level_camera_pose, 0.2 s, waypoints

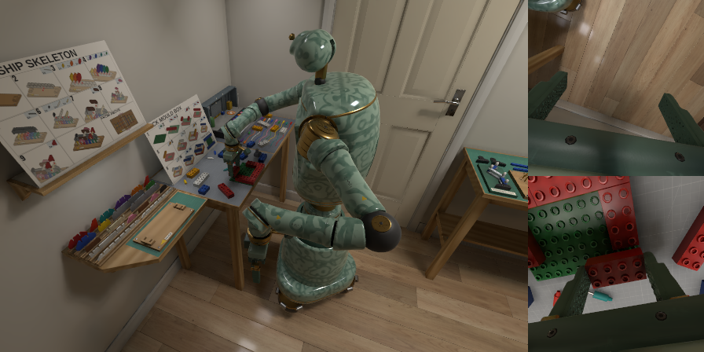R -142 743 1017, 0 100 1, -34 1 -94, 63. L -10 709 481, 0 100 0, -18 0 -98, 110. Base. Camera 792, 0 61 79, 100 0 0
R464686504500600501466501406063 L497677370500600500482500402110 B500500500

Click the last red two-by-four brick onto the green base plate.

R465689504500600500466500406053
